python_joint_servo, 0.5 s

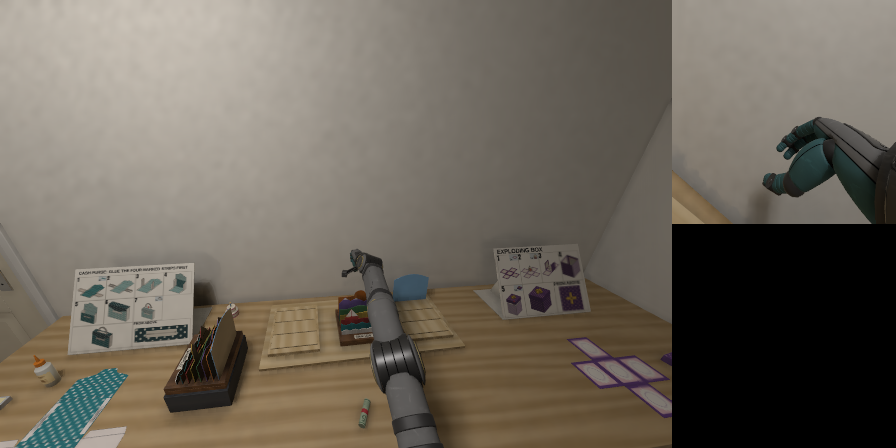R joints -4 63 -21 32 39 22 -22, 802 -8 240, 48 1 -88, 88 1 48, 32, tips 13 17 104, 18 62 105, 3 61 105. Torso joints 533. Base. Camera 33 149 743, 92 -10 -38, -11 -99 0
arm.servo_j([-0.068, 1.107, -0.367, 0.563, 0.675, 0.377, -0.382])
arm.gripper.move(0.032)
arm.move_thumb(0.013, 0.017, 0.104)
arm.move_index(0.018, 0.062, 0.105)
arm.move_middle(0.003, 0.061, 0.105)
torso.move(0.533)
base.move(0.000, 0.000, 0.000)

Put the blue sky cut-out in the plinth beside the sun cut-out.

arm.servo_j([-0.051, 1.144, -0.273, 0.629, 0.698, 0.264, -0.484])
